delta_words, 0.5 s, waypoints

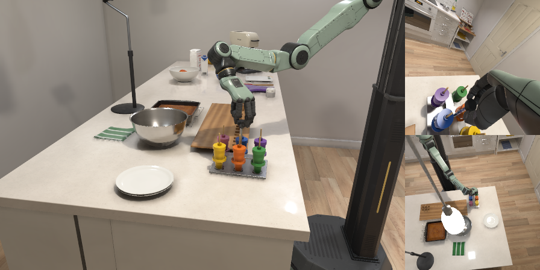R 142 397 1096, 0 100 -1, 53 0 -85, 26, tips 20 32 149, 31 78 151, 8 76 150, -14 48 80. Base. Camera 588, 0 38 92, 100 0 0

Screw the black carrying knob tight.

R up 1 away 1 cw 15 close 17t500510498i499493498m500497498r500500495 B500500500
